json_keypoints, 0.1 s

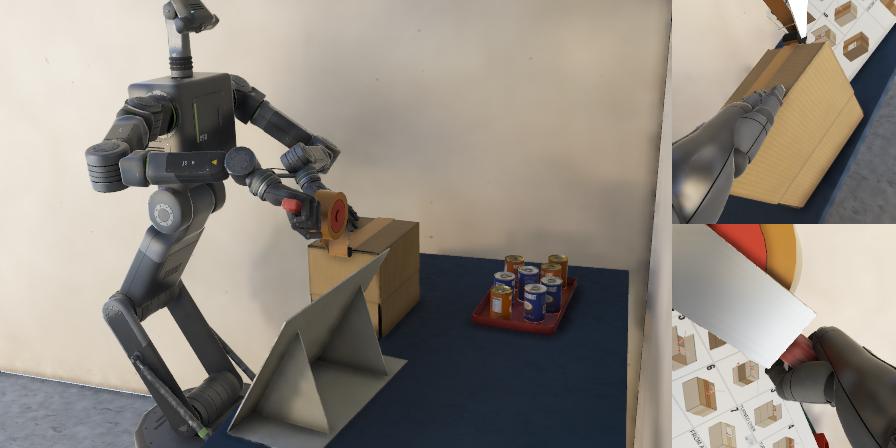R 604 -469 1066, 36 -37 -86, 92 31 25, 0, tips 38 65 102, 21 41 66, 5 40 65, -10 36 62, -23 34 59. L 452 -84 950, 14 -7 -99, -86 48 -16, 29, tips 55 -104 74, 27 -143 97, 4 -153 102, -18 -144 99, -40 -122 85. Base. Camera 1307 -1850 1592, -40 87 -30, 91 41 -4
{"right": {"points": [560.4, -425.0, 1168.6, 594.5, -472.3, 1063.2, 612.8, -466.0, 1068.2], "thumb": [37.9, 64.9, 101.8], "index": [20.5, 40.7, 66.0], "middle": [5.4, 39.8, 65.0], "ring": [-9.7, 35.5, 61.7], "little": [-23.1, 33.9, 59.1]}, "left": {"points": [435.1, -75.2, 1068.5, 430.7, -71.7, 946.1, 473.2, -95.6, 953.9], "thumb": [55.4, -104.0, 74.0], "index": [26.8, -143.5, 96.7], "middle": [4.3, -153.2, 102.0], "ring": [-17.5, -143.8, 99.3], "little": [-40.0, -122.5, 85.4]}, "base": [0.0, 0.0, 0.000]}

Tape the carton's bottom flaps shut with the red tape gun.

{"right": {"points": [559.5, -432.1, 1158.4, 594.2, -475.9, 1051.8, 612.5, -469.8, 1057.1], "thumb": [33.3, 72.3, 98.2], "index": [21.5, 44.7, 53.8], "middle": [5.7, 46.7, 57.0], "ring": [-10.3, 40.6, 49.8], "little": [-22.3, 39.3, 44.4]}, "left": {"points": [438.3, -75.7, 1061.1, 434.8, -73.4, 939.9, 465.0, -90.2, 943.7], "thumb": [55.4, -104.0, 73.9], "index": [26.7, -143.4, 96.8], "middle": [4.9, -140.1, 113.9], "ring": [-17.5, -145.3, 96.2], "little": [-40.0, -122.5, 85.5]}, "base": [-0.1, 0.0, 0.000]}
